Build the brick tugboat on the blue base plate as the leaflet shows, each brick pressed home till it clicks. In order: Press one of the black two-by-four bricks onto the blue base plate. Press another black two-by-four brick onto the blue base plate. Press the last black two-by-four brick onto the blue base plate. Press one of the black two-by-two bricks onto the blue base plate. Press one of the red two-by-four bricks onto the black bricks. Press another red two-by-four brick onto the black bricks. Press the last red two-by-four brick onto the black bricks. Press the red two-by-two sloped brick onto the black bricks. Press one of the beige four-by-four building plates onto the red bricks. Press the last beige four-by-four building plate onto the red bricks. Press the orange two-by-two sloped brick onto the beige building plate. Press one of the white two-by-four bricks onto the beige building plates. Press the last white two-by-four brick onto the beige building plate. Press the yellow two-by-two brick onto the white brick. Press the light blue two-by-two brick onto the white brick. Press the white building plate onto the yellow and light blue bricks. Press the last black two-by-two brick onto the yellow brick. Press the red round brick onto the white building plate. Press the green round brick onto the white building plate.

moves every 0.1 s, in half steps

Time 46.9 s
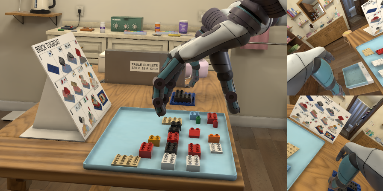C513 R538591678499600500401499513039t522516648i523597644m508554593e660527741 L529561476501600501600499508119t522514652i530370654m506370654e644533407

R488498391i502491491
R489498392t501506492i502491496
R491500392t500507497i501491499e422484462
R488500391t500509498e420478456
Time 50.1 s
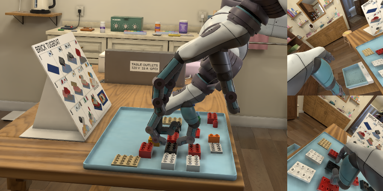C513 R524608553500600500401500512011t524536633i526581635m508554593e581527659 L529561476501600501600499508119t522514652i530370654m506370654e644533407

hold
hold
hold
hold
Rt500503500i500497500
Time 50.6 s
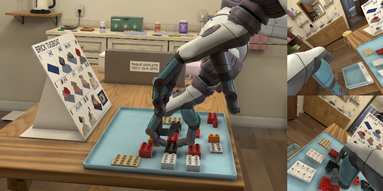C513 R524609553500600500401500512011t524536633i526581635m508554593e581527659 L529561476501600501600499508119t522514652i530370654m506370654e644533407

R500502500t500505500i500495500
hold
Ri501495500
Rt500498500i500499500
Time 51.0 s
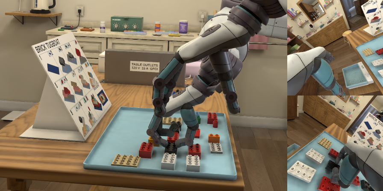C513 R524609553500600500401500512006t524539633i526576636m508554593e581527659 L529561476501600501600499508119t522514652i530370654m506370654e644533407

Rt500500499i501497499m500500498
Rt500503498i500496498m500499496
hold
Rt500504499m500500496
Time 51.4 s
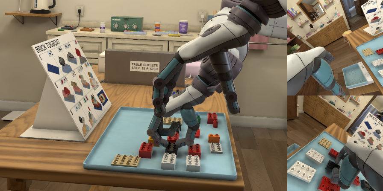C513 R524609553500600500401500512006t524538633i526576635m509553589e581527659 L529561476501600501600499508119t522514652i530370654m506370654e644533407

Rt500503499m500500496
R500502500m500500496
Rt500502499m500500496
R500496500t500503499m500501497
